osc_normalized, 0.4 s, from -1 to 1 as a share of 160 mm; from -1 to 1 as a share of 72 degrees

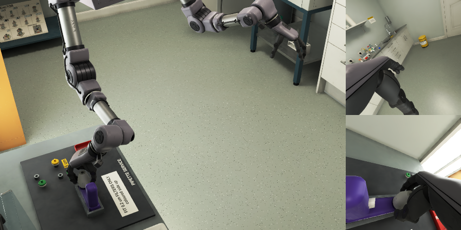R 422 -458 851, 1 0 -100, -79 -62 -1, 46, tips 15 16 124, 23 78 125, 5 78 126, -11 40 66, -27 38 59. L 577 429 1061, 13 -4 -99, -86 -50 -9, 96, tips 15 12 123, 26 -105 124, 5 -106 125, -16 -106 122, -40 -102 103. Base. Camera 1515 -968 1990, -61 52 -60, 66 75 -2

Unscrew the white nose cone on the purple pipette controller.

[0.000, 0.007, 0.006, 0.002, 0.002, -0.392, 0.03, 0.000, 0.000, 0.000, 0.000, 0.000, 0.000, 0.000, 0.000, 0.000, 0.000, 0.000, 0.000, 0.000, 0.000, 0.000, 0.000, 0.000, 0.000, 0.000, 0.000, 0.000, -1.00, 0.000, 0.000, 0.000, 0.000, 0.000, 0.000, 0.000, 0.000, 0.000, 0.000, 0.000, 0.000, 0.000, 0.000, 0.000, 0.000, 0.000, 0.000]
